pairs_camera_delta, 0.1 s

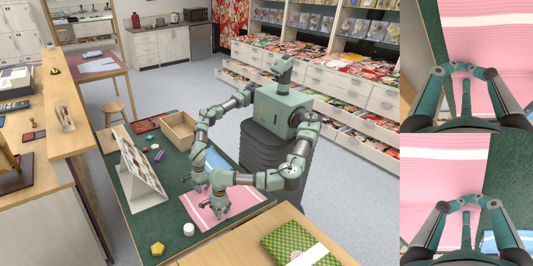R 0 302 1288, 3 84 54, 2 -55 84, 18, tips 0 -4 147, 10 6 147, -31 18 147. L 88 385 1154, 3 84 54, -86 -26 44, 20, tips 0 4 147, 10 -6 146, -32 -19 147. Base. Camera 972, -4 -84 -55

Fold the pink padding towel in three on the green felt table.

R: position x=+0 y=+3 z=+2 rotation rx=+0.1 ry=+0.0 rz=+0.0 grip=-3 thumb thumb_x=+0 thumb_y=+1 thumb_z=-1 index index_x=+0 index_y=+0 index_z=+0 middle middle_x=+1 middle_y=+0 middle_z=+0 | L: position x=+0 y=+4 z=+1 rotation rx=-0.2 ry=+0.0 rz=+0.1 grip=-14 thumb thumb_x=+0 thumb_y=-9 thumb_z=-5 index index_x=-10 index_y=+6 index_z=-6 middle middle_x=+12 middle_y=+7 middle_z=-3
